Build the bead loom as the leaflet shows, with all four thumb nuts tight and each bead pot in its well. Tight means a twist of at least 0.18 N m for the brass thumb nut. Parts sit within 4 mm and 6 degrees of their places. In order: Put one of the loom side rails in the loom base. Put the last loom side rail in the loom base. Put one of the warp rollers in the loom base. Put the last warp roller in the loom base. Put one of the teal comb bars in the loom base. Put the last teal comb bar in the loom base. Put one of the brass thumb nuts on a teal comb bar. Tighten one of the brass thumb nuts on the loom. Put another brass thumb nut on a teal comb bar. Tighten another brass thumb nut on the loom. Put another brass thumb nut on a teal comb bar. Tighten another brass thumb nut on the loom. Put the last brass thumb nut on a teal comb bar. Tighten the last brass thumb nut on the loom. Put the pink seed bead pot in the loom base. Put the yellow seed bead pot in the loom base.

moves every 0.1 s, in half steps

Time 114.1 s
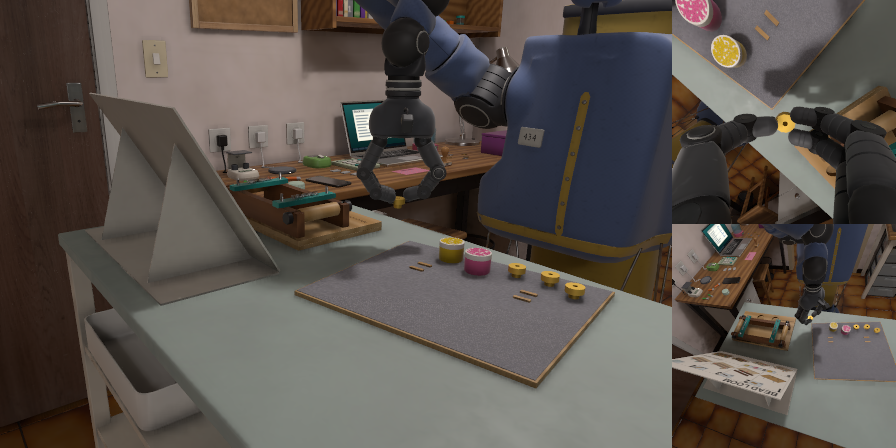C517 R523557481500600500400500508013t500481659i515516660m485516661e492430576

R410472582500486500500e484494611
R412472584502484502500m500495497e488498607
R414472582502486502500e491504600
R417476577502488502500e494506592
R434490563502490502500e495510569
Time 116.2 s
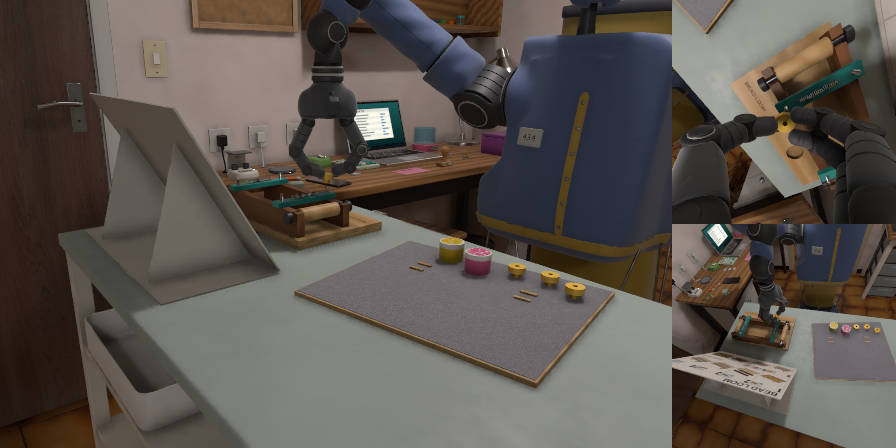C517 R494553506500600500400500492013t500481659i515516660m485516661e488432611

R503500490
R503500490
R503500494
R504502497
R502504502
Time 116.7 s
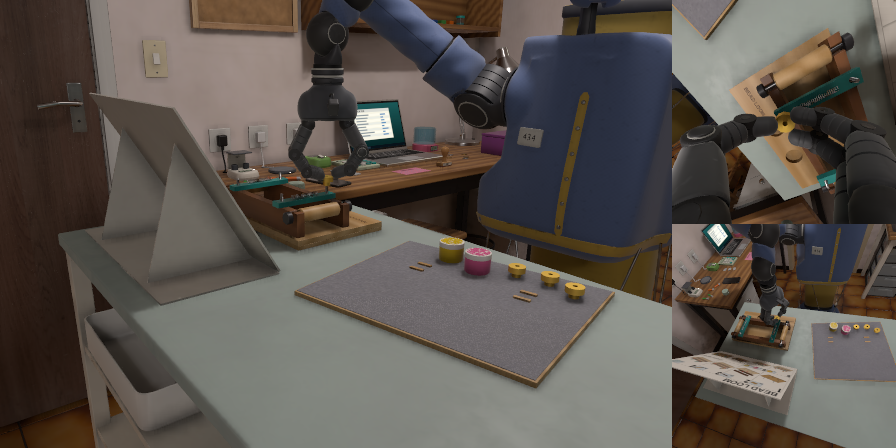C517 R494554504500600500400500492013t500481659i515516660m485516661e488432608

R502506502
R502508500
R504508499
R504508499
R502508500
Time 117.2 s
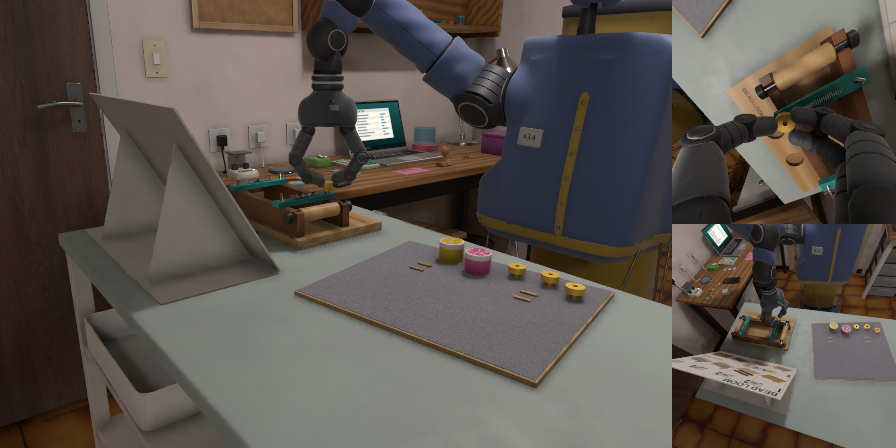C517 R494556504500600500400500492013t500481659i515516660m485516661e487433608

R502504500
R502496500
hold
hold
Rm500494497
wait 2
R502498500500540502500
R502498498500582502500
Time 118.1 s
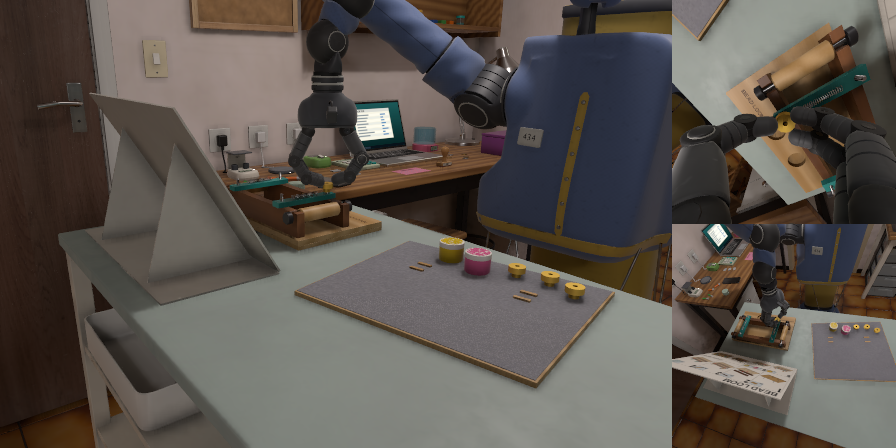C517 R494557504500600500400500495013t500481659i515516660m485517661e486434608

R502498498498598500500e486518504
R502498498498598500500
R502498498500598500500
R502498498500598500500e488518500
R502498498500598500500
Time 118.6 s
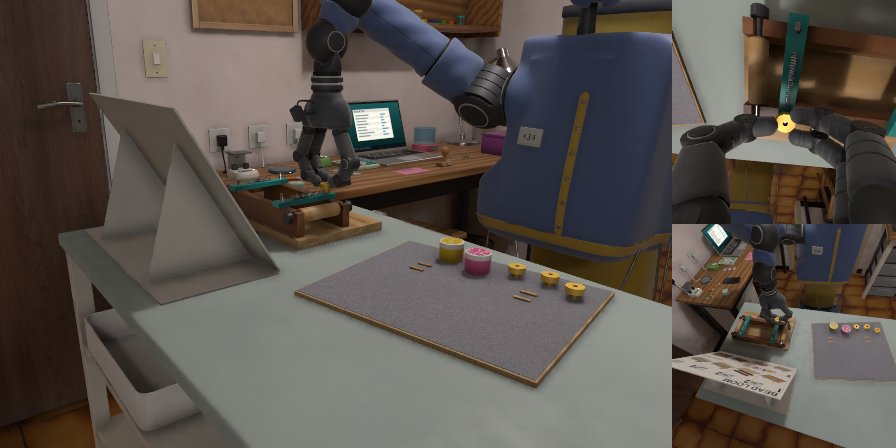C517 R494557504500600500435500576013t500481659i515516660m485517661e483439608

R502498498500598502500
R502498498500598500500e490516501
R502498500500598500500
R502498500500598500500
R502498500500598500500e490516499
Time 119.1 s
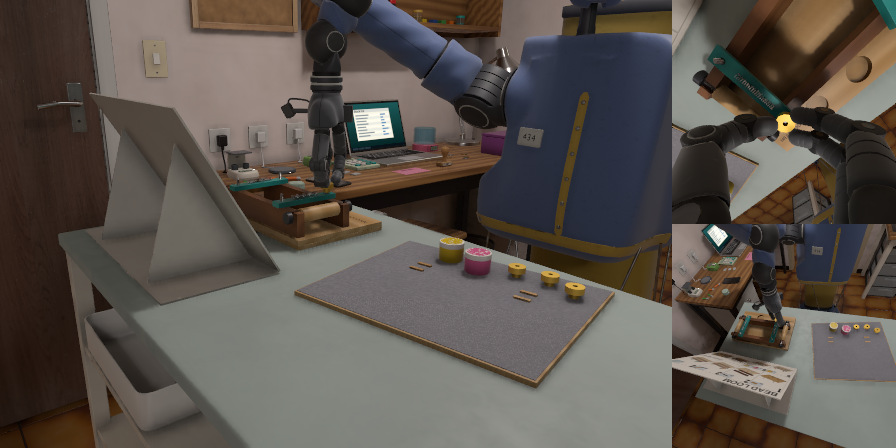C517 R493557504500600500521500598013t500481659i515517660m485517661e480443609

R502498500500598502500
R502498500500598502500e490516499
R502498500500598500500
R502498500500598500500e490516503
R502498500500598500500
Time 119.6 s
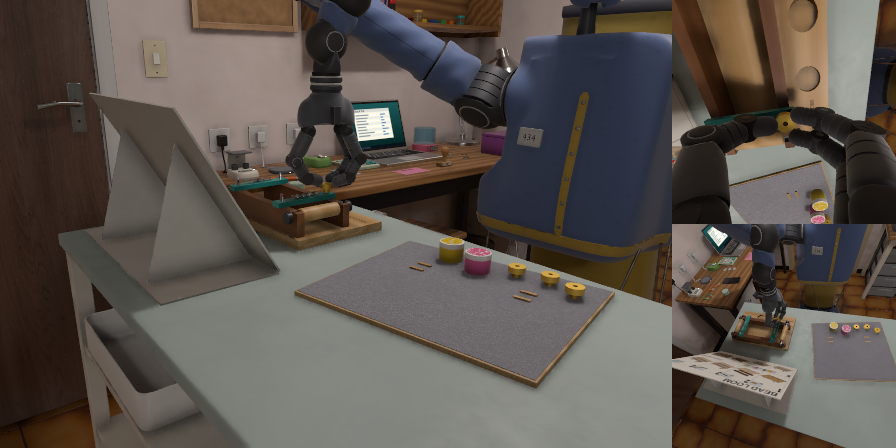C517 R493557504500600500594500534013t500481659i515517660m485517661e478446609

R502498500500598500500e490514503
R502498500500598500500
R504498499500596500500e492514503
R504498499500594500500
R504498499500594500500e492514503
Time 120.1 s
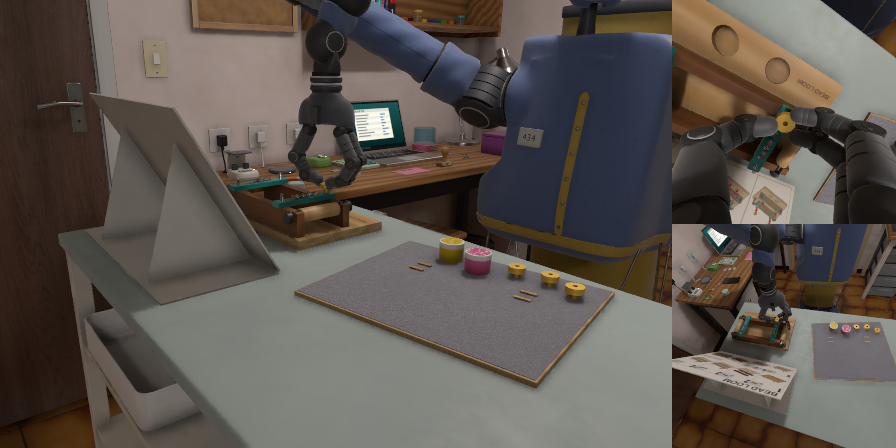C517 R493557504500600500585500447013t500481659i515516660m485517661e476449609

R504498499498594500500
R504498499498592500500e492514503
R504498499500590500500e500500500
R504498497500590500500e510482499
R504498497500592500500e506490501
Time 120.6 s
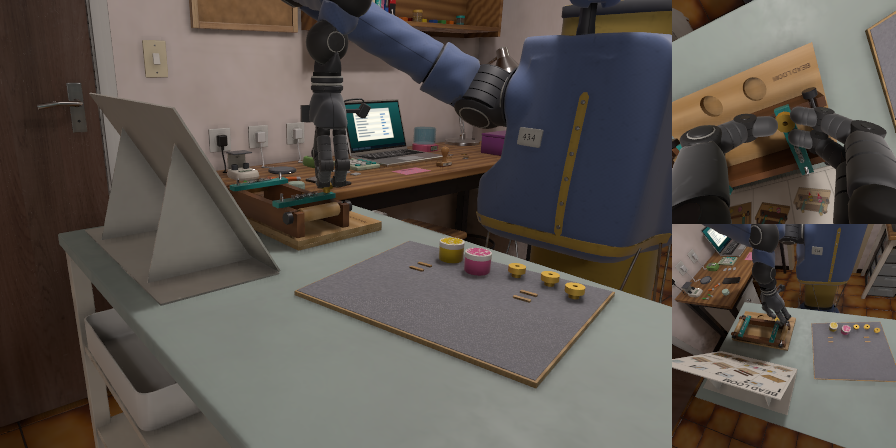C517 R493557505500600500514500401013t500481659i515516660m485516661e476449609

R504498499500594500500
R504498499498594500500e493514505
R504498499498588500500t500504499i500496499m500495497
R504498499500568500500t500501500i500499500m500498499e504494501
R502498500500544500500t500499500i500501500m500501500e514476500
